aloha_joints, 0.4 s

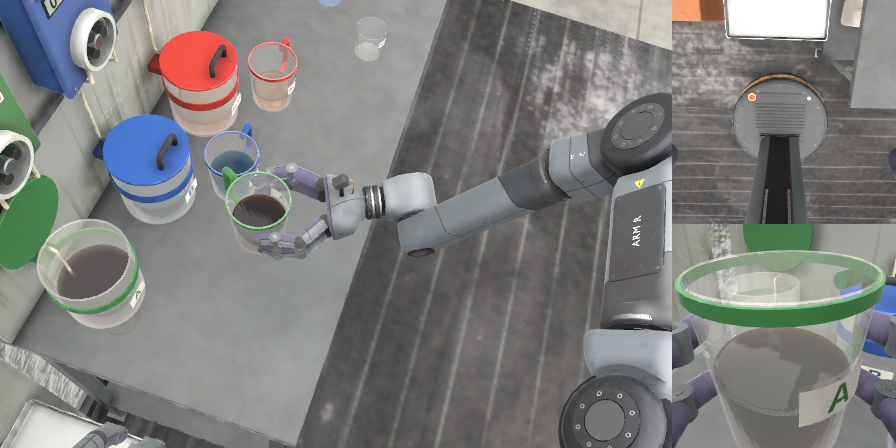R joints 35 95 -94 101 64 51 98, 554 -529 216, 90 41 -14, 41 -91 0, 94, tips 22 -57 176, 22 56 176, -22 53 176, -22 -54 176. L joints 96 30 -83 94 -84 100 -25, 535 -12 460, 0 0 -100, 0 -100 0, 151, tips 22 88 176, 22 -88 176, -22 -88 176, -22 88 176. Torso joints 851. Camera 368 -57 1173, 6 -46 -88, -95 -31 10
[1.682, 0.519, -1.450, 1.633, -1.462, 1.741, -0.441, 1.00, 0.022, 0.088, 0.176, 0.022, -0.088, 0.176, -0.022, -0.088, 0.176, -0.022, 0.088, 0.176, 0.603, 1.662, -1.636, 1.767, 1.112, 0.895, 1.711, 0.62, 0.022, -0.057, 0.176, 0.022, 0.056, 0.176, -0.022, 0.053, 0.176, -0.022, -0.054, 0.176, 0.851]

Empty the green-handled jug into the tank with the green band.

[1.682, 0.521, -1.449, 1.635, -1.462, 1.740, -0.440, 1.00, 0.022, 0.088, 0.176, 0.022, -0.088, 0.176, -0.022, -0.088, 0.176, -0.022, 0.088, 0.176, 0.716, 1.634, -1.518, 1.909, 1.532, 0.621, 1.304, 0.52, 0.022, -0.029, 0.173, 0.022, 0.014, 0.169, -0.022, 0.013, 0.168, -0.022, -0.013, 0.168, 0.851]
